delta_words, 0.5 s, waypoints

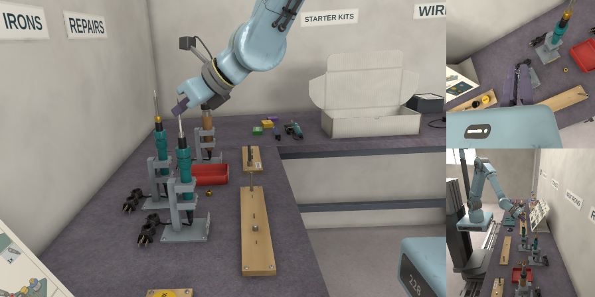R -92 128 657, -77 57 28, 34 0 94, 5. Base. Camera 404, -2 31 95, 100 7 0

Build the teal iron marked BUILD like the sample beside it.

R right 0 open 15 B500500500
